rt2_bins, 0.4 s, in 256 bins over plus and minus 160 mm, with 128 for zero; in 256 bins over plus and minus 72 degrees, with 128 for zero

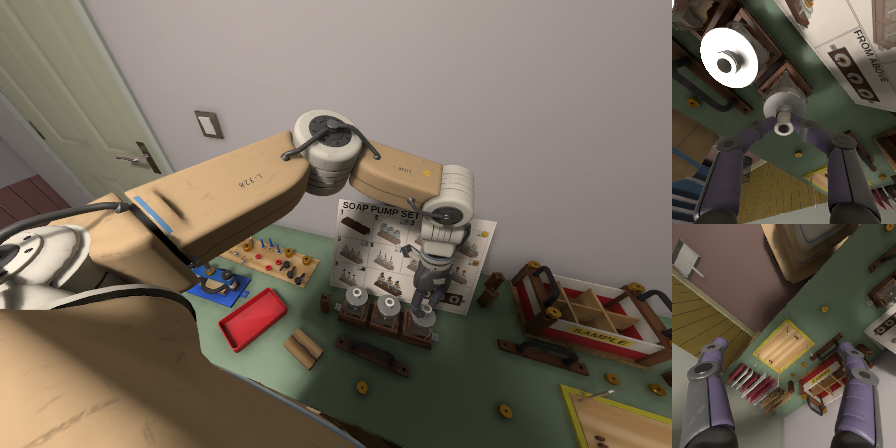R 283 -316 355, 0 0 -100, 50 87 0, 126, tips 0 -74 146, 0 74 147. L 420 38 123, -8 -18 -98, 93 -36 -2, 11, tips 0 14 146, 0 -14 146. Base. Head 38 42. Camera 91 49 622, 59 45 -67, 61 -79 0

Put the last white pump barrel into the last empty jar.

0 128 128 128 128 128 128 0 128 128 128 128 128 128 128 128 127 128 128 128 223 128 138 131 128 114 132 128 128 128 128 128
